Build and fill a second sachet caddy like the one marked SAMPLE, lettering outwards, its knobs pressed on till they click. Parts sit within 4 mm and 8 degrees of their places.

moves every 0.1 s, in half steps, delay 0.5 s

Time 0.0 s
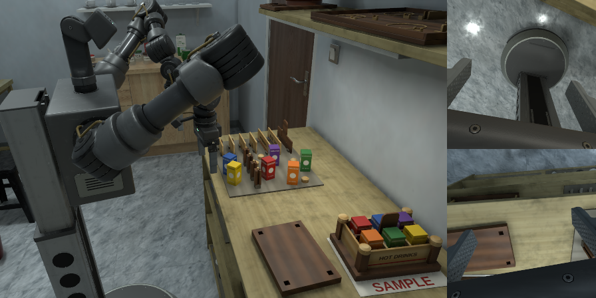C527 R479630471500600500467500594110e498538415 L446629547500600500534500406110e423533599

hold
L500498500
L500494500
Re507496504 L500488500e500488500
R500502500e509492510 L500482500e503480499
Re513490513 L500476500e504474499
Re514492513 L500472500e503470499
Re516490514 L500464500e500466500
Re518488517 L500460500e500460500
Re518488517 L498458499e502458501
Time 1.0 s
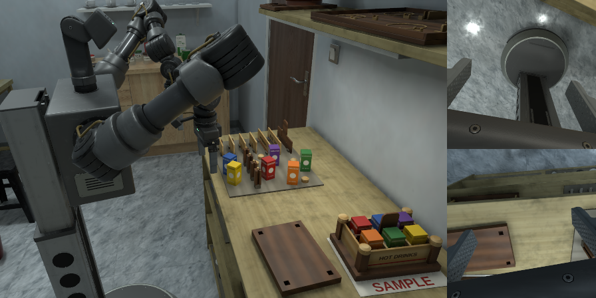C527 R479630471500600500467500594110e498538415 L446628547500600500534500406110e422532599

Re519488519 L500456500e503456499
Re519490519 L500454500e501454498
Re519490519 L501452498e500452500
Re518492517 L501452498e500452500
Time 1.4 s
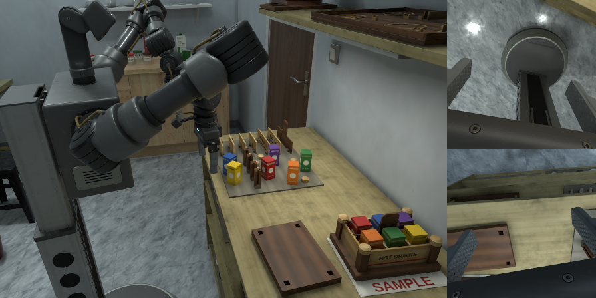C527 R479630471500600500467500594110e501536418 L446622547500600500534500406110e423526599

Re518490517 L500452500e500454500
Re516492516 L500454500e500454500
Re516492516 L498456499e500456500
Re514494515 L500460500e502458501
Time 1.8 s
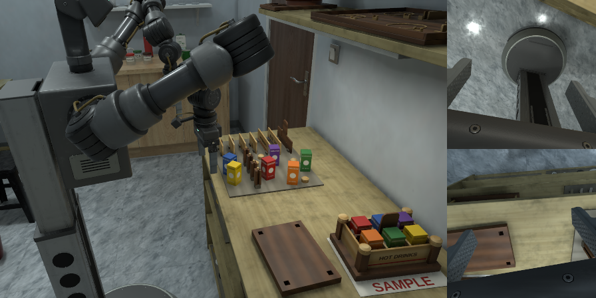C527 R479630471500600500467500594110e505534421 L446614547500600500534500406110e423518599

R500498500e511494512 L500464500e502462501
Re509496510 L500468500e502468501
Re508496507 L498472499e500474500
R500498500e504496506 L500478500e500480500
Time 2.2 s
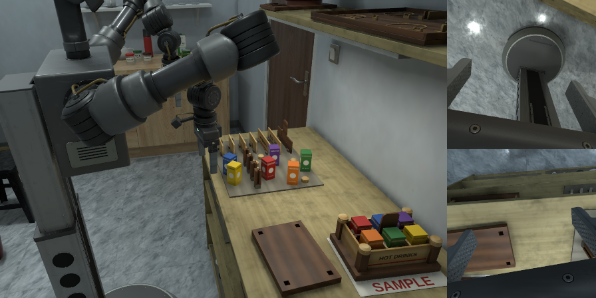C527 R479630471500600500467500594110e508532425 L447604547500600500534500406110e422508599

Re503496503 L500486500e500486500
L500492500
hold
hold
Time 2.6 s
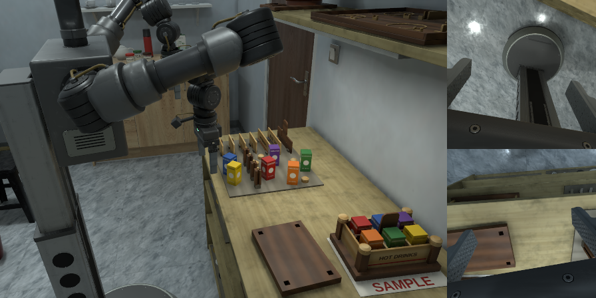C527 R479630471500600500467500594110e510531427 L447597547500600500534500406110e423501599

hold
B500500505
B500500513
B500500523
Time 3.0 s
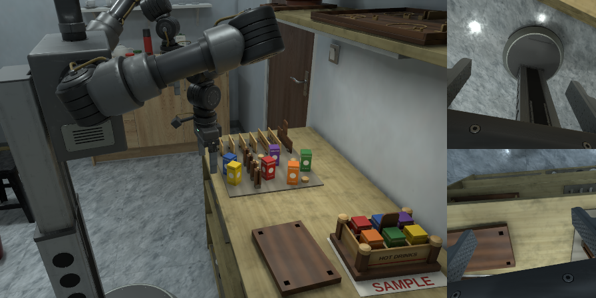C527 R479630471500600500467500594110e511530428 L446594547500600500534500406110e423498599

R499498504 Le496490494 B500500532
L497500503 B500500541
Le492486491 B500500549
B500500556
Le494488492 B500500563
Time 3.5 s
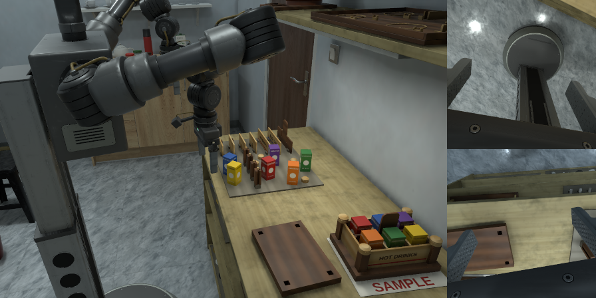C527 R480630472500600500465500594110e512530430 L445594548500600500535500406110e421498600

B500500568
B500500574
R497500501 L497500501e496494494 B500500578
Le496492494 B500500582
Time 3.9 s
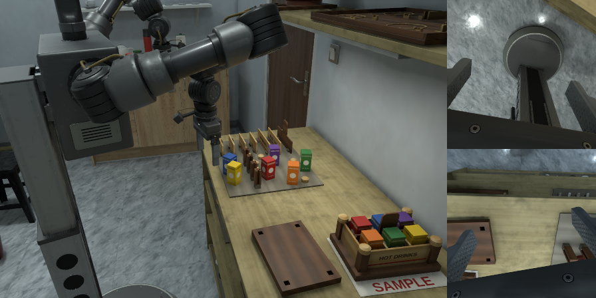C527 R479630483500600500455500589110e516530445 L437594555500600500545500411110e406496602

B500500583
L498498499 B500500584
B500500586
B500500586
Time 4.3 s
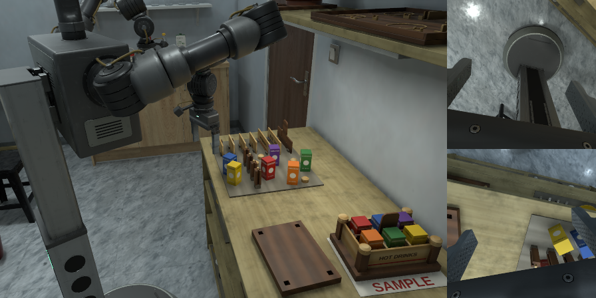C527 R476630502500600500438500579110e519530471 L420594563500600500562500421110e380495603

B500500584
B500500581
B500500577
B500500572
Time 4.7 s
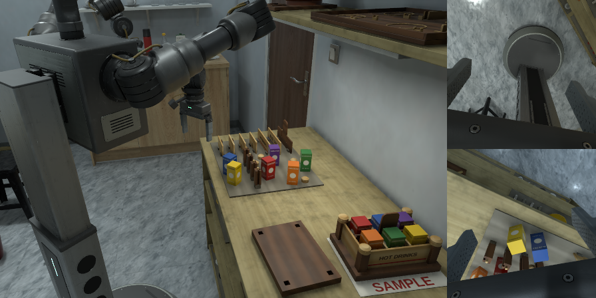C527 R466630523500600500421500562110e516530504 L397594570500600500579500438110e349494598

B500500565
B500500560
Le500506506 B500500552
B500500546
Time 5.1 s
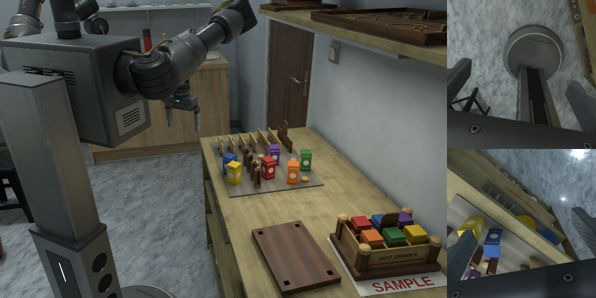C527 R452630542500600500409500541110e504530536 L374594571500600500591500459110e320494586

B500500537
R503500499 L502500501e497510508 B500500528
Le497514509 B500500519
L504500499 B500500510
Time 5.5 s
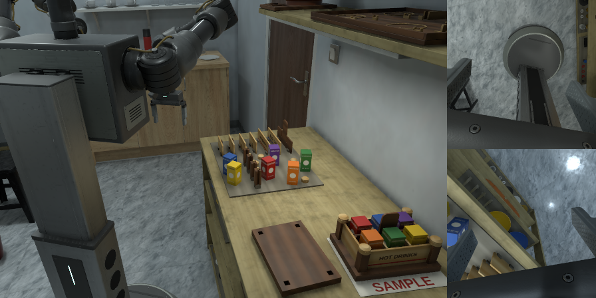C527 R437630554500600500403500522110e490530558 L355594567500600500598500478110e300494572

Le496514511 B503500503
B512500500
B525500499
L501502509 B537500499
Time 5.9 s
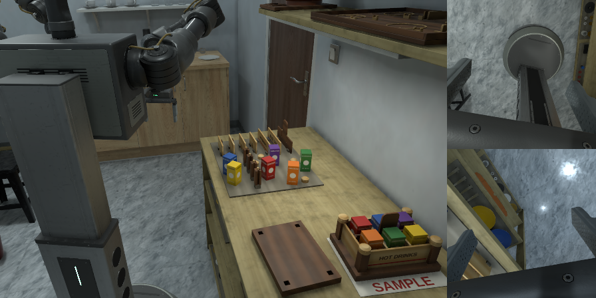C527 R428630560500600500401500511110e480530570 L344594563500600500599500489110e289495563

B547500500
B555500500
B562500500
B565500500
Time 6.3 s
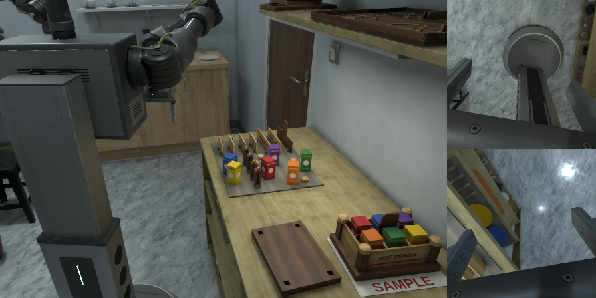C527 R427629561500600501400500509110e479530573 L344594563500600500600500491110e286498565

B568500500
B567500500
B562500500
B556500501
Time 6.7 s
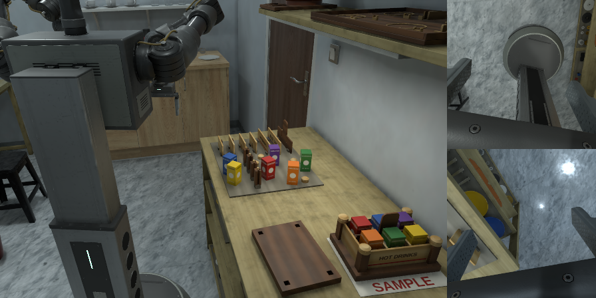C527 R429630581500600500400500509110e480530592 L345594583500600500600500491110e288498584

B547500500
B537500500
B525500500
B513500500
